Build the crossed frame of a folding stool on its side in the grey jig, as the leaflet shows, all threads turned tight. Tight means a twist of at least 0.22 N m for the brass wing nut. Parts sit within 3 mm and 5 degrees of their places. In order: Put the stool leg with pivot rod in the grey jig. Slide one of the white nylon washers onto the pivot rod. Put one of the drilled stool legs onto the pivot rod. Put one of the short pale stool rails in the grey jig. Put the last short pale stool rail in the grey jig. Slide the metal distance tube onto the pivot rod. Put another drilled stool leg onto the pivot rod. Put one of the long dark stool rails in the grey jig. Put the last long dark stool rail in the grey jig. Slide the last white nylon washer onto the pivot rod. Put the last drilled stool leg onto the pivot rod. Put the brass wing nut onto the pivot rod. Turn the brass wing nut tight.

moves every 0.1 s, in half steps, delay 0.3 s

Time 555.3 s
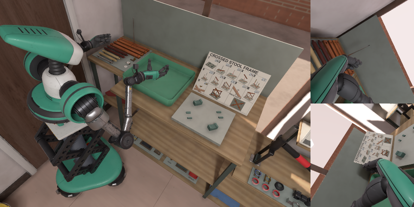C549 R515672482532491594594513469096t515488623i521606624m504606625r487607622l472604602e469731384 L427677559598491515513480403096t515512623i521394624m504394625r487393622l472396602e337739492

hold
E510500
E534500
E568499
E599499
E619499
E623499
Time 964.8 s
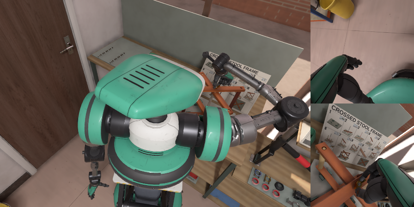C549 R596673437493600495582509556008t515531624i515563625m507544574r490541566l479539560e633628358 L424846352547588500585455529096t515512623i521394624m504394625r487393622l472396602e440710354

Rt501500500i500498500m500500497r500500497l501500498
Rm500500497l500500498
R497500499500502500500t501500500r499501498l500501499
R497498499500514500500t501499500i500499499r499501500
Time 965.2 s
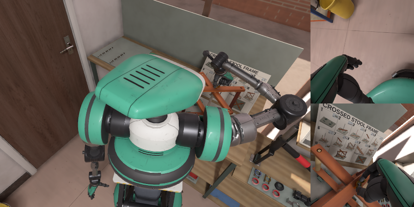C549 R596673437492600495586509550004t514534623i516561625m507544570r490541563l479539556e632628360 L424846352547588500585455529096t515512623i521394624m504394625r487393622l472396602e440710354

R497498499499528498500i500499500m500499501l500500501
R497500499499534498500m500499502r500500502l500499502
R497500499500536500500i500499500m500500503
R499498498500536500500r500499502
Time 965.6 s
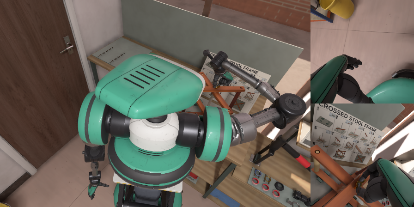C549 R596672437492600496588509547005t514533624i515562625m507544568r490541561l479540555e631628361 L424846352547588500585455529096t515512623i521394624m504394625r487393622l472396602e440710354

R499500498500534500500i500499499l500500501
R499500498500534500500t501499501m499500501e489488522
R500500500500532500500r500500501e486480519
R500498500500520500500t501503500i500496499
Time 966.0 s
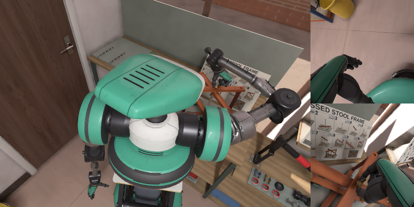C549 R595672437492600498597509523006t514532624i515563626m507544571r490541563l479539557e629627367 L424846352547588500585455529096t515512623i521394624m504394625r487393622l472396602e440710354

R500498500500508500500t502504499i501495499m500500498r500501498l501500499
Rm500500497l501501498
Rt501502499i500497499
Rt501501500i500498500m500500499
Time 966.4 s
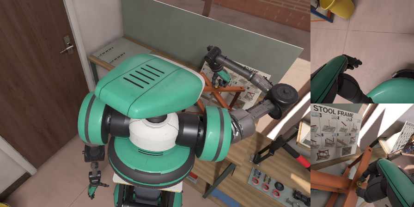C549 R596672437492600500600508502007t514531624i515563625m506544572r490540564l478539558e627624370 L424846352547588500585455529096t515512623i521394624m504394625r487393622l472396602e440710354

R497498499t501500500m500500501
R497494499500490500500i500499500r500500501l500499501e501492494
R498488501500474500500t501499500i499500500m500500502r500500502l500500502e503484483
R498482501500452500500t501497500i499501499m500500502r500499503l500500502e512490468
R500478500500426500500i499502500m500500502r500499503l500500502e522504451
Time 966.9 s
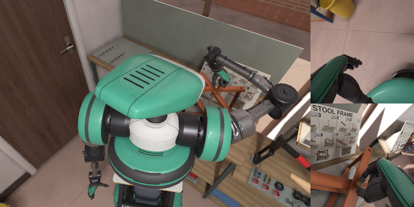C549 R596672437492600500600508501006t514532624i516562626m506544569r490541562l479540556e627624370 L424846352547588500585455529096t515512623i521394624m504394625r487393622l472396602e440710354

R500478500500406500500i500502500m500500502r500500502e528518435
R501480502500392500500m500500502r500500501e529532426
R501486502502384499500m500500502l500499501e526538421
R500494500503380501500
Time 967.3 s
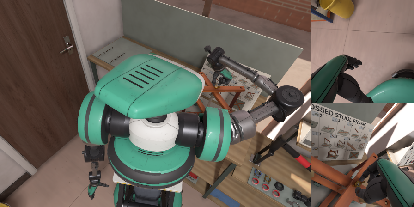C549 R595669437492600496593509535009t515530624i515563625m506544572r490540565l478540558e630623364 L424846352547588500585455529096t515512623i521394624m504394625r487393622l472396602e440710354

R498496501503380501500
R500498500503384501500
R500500500503386501500l501500500
R500500500501386502500
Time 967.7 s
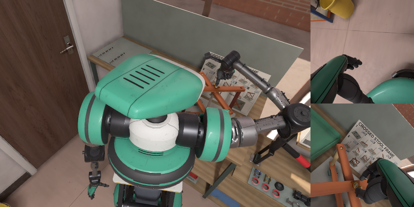C549 R595666437496600491547510588010t515529624i515565625m506544574r490540566l478539559e635629349 L424846352547588500585455529096t515512623i521394624m504394625r487393622l472396602e440710354

R498498501501386502500
R498498501501382502500e493484546
R497500499500382500500
R497500499500384500500
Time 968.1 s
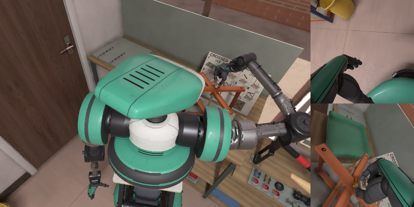C549 R595666437504600491464510593010t515529624i515565625m506544574r490540566l479539559e635632344 L424846352547588500585455529096t515512623i521394624m504394625r487393622l472396602e440710354

R497502499498390501500e477482576
R499500498498402501500
R499500498500420500500
R499506498499442498500e481488540
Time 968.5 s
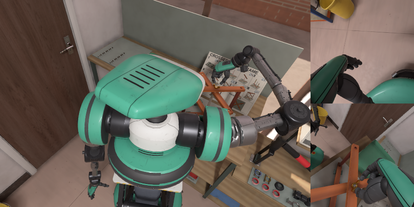C549 R595666437509600498403510523010t515529624i515565625m506544574r490540566l479539559e633629356 L424846352547588500585455529096t515512623i521394624m504394625r487393622l472396602e440710354

R499506498499462498500
R499502498499482498500
hold
hold
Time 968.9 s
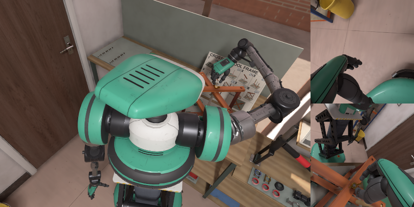C549 R595667437508600503407508464010t515529624i515565625m506544574r490540566l479539559e629627368 L424846352547588500585455529096t515512623i521394624m504394625r487393622l472396602e440710354

R504514499500504500500i500499500
R507524500500508500500t500502500i500497499
R506524501500512500500t501508498i501491497m500500498r500500498l500500499
R503518501500516500500t500501500i500499500m500500501r500500501l500501500
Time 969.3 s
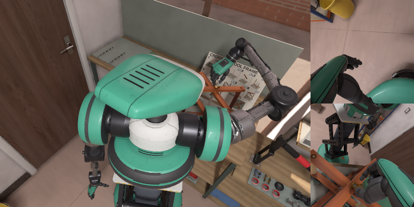C549 R595667437508600503410509457010t515529624i515565625m506544574r490540566l479539559e628626370 L424846352547588500585455529096t515512623i521394624m504394625r487393622l472396602e440710354

R500512500500526500500t501506499i501495499m500500499r500500499l500500499
R500506500500540500500t501510497i502491497m500500497r500500497l500500498
R501506502500562500500t501513496i502489497r500500497l501500497
R504504502501582502500t501505499i500496500m500500497r500500497
